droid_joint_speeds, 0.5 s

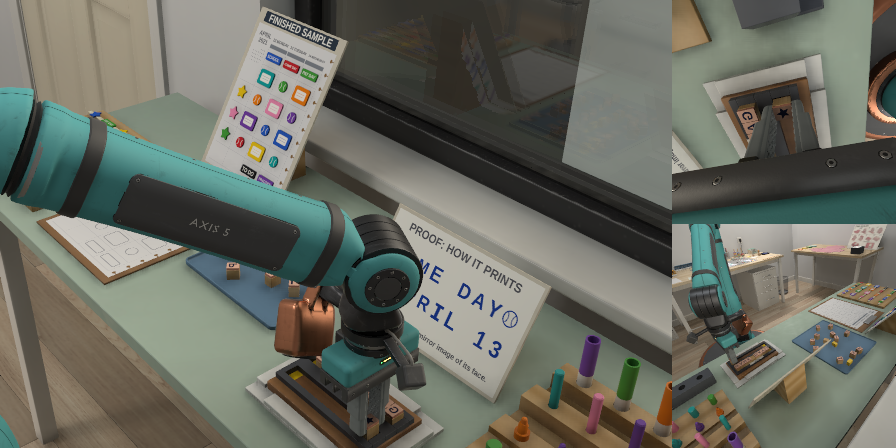R joints 44 -14 131 0 62 -116, 361 -284 790, 0 0 -100, -95 30 0, 19. Camera -314 -647 1536, 72 44 -53, 53 -85 2

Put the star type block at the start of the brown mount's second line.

[0.01, 0.01, 0.01, 0.00, -0.02, -0.01, 1.00]
